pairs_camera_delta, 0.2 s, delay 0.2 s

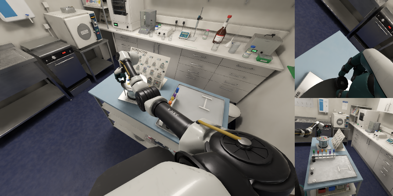R -200 -130 765, 0 64 77, -96 -21 18, 13, tips 9 26 125, 20 64 126, 7 45 70, -10 42 62, -22 41 56. Base. Head -25 50. Camera 688, 0 -64 -77

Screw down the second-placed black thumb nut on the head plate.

position x=+0 y=+0 z=+0 rotation rx=+0.0 ry=+0.1 rz=+0.0 grip=+3 thumb thumb_x=+8 thumb_y=-3 thumb_z=-1 index index_x=-5 index_y=+4 index_z=+0 middle middle_x=+0 middle_y=+0 middle_z=+0 ring ring_x=+0 ring_y=+0 ring_z=-1 little little_x=+0 little_y=+0 little_z=+0 | base forward=+0 left=+0 turn_left=+0.0 | head pan=+0.1 tilt=+0.0
